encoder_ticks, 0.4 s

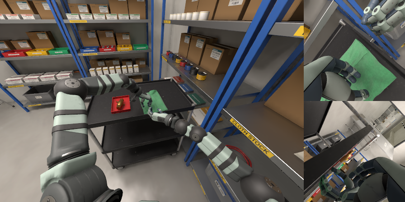R joints 71 3 103 80 16 1 161, 517 265 922, 74 66 -14, -67 74 -5, 30, tips 13 18 104, 17 60 105, 4 61 105, -11 61 102. L joints 134 51 28 81 29 -35 -88, 562 362 883, -3 4 -100, -75 66 4, 25, tips 13 -21 105, 18 -58 106, 3 -58 106, -10 -58 102. Torso joints 615. Head 32 39. Camera 127 48 1360, 66 41 -63, 52 -85 0
2852,2080,3216,2962,2234,2055,3885,30,13,18,104,17,60,105,4,61,105,-11,61,102,3578,2626,2363,2973,2373,1652,1044,25,13,-21,105,18,-58,106,3,-58,106,-10,-58,102,615,2407,2491

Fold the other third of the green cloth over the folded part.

2852,2080,3216,2963,2234,2055,3885,30,13,18,104,17,60,105,4,61,105,-11,61,102,3557,2647,2364,2989,2343,1682,1040,25,12,-20,105,18,-59,106,3,-59,105,-10,-58,102,615,2407,2491
